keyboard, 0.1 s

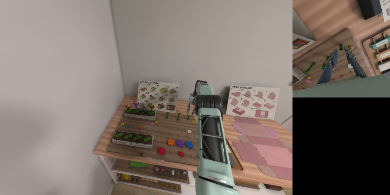R 396 617 632, 0 100 0, 91 0 -41, 28. Base. Camera 719, 0 58 82, 100 0 0

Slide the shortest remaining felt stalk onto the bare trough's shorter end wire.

> f4
